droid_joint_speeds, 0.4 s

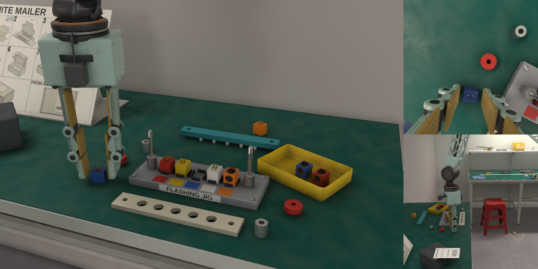R joints 18 46 116 0 19 142, 682 -219 37, 0 0 -100, 33 -94 0, 43. Torso joints 157. Camera 109 -652 416, 84 33 -42, 36 -93 -1

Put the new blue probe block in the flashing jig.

[0.00, 0.01, 0.00, 0.00, -0.01, 0.00, 0.76, 0.000]
